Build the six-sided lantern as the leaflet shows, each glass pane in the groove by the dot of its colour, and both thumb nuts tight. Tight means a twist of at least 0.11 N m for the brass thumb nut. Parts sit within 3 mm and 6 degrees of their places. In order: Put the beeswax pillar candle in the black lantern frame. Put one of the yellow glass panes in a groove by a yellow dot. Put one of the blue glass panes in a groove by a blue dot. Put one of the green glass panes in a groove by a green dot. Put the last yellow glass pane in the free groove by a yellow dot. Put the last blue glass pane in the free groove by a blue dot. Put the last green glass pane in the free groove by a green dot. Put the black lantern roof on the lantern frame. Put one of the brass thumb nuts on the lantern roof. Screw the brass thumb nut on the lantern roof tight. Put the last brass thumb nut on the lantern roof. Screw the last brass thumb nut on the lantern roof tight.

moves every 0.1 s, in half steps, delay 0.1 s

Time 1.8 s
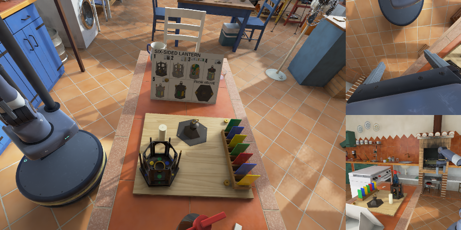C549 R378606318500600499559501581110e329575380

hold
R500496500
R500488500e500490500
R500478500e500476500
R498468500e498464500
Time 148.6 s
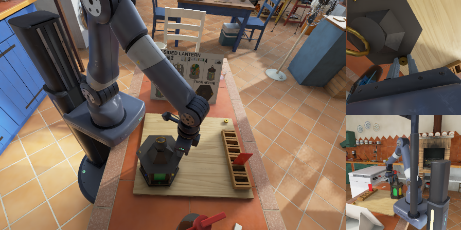C549 R518642326497600500539501592023e465531361

R500498498496608501500
R500498498496608501500
R500498498494610501500
R500498498494608501500
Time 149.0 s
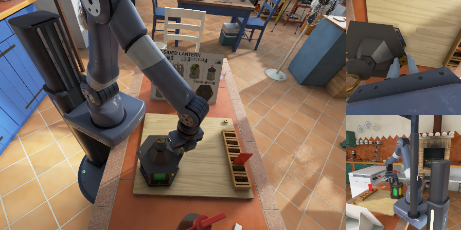C549 R518642327498600501594502534023e465531361

R500498498497608503500
R500498498497610503500
R500498498497610503500
R498498499496610501500
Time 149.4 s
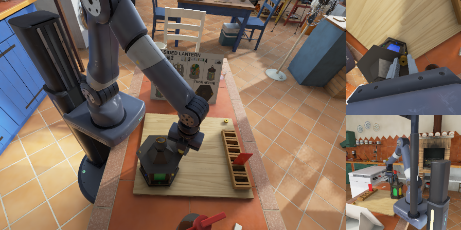C549 R518643326497600500589503454023e465531361

R498498499496608501500
R498498499497608503500
R498498499497610503500
R498498499496610501500
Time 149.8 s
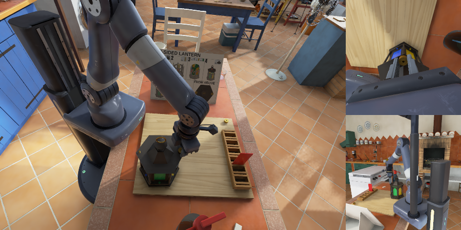C549 R518643326497600501527501404023e465531361

R498498500496602501500
R498498500496566501500
R498498500498524500500
hold
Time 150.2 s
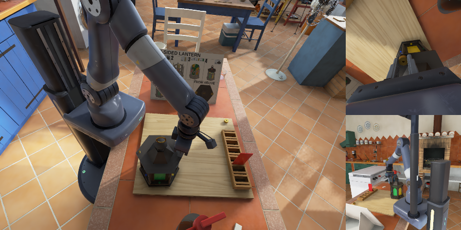C549 R518643326497600500469500405023e465531361

hold
R498498500500500500515
R498500500500500500508
hold
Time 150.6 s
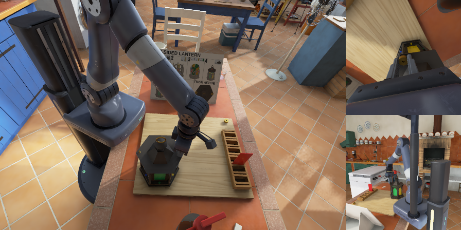C549 R518642326497600500468500405027e465531361

hold
R500500498500476500500
R500500498502432500500
R498498500502404500500
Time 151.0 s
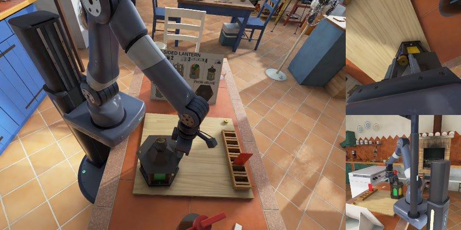C549 R518643326497600500482500402031e465531361

R498498500502394500500
R498500500504394499500
R500500500504392499500
R500498498504394499500
